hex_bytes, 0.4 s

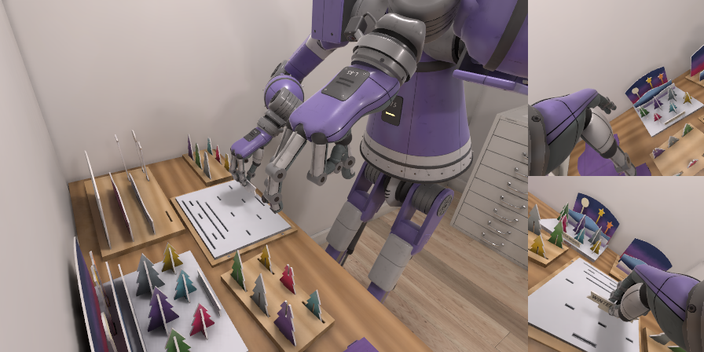R -37 443 714, -9 99 -5, -86 -11 -50, 0, tips 15 41 124, 25 53 126, 7 54 125, -10 42 56. L 65 201 319, 0 100 0, 84 0 54, 96, tips 15 12 123, 23 -106 124, 6 -106 125, -10 -41 66. Base. Camera 1337, 1 52 86, 100 -3 0

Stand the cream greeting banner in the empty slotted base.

85D6239087F5801811FFF800800800800800800800800800800800800800800800800800800000800800800800800800800800800800800800800800800
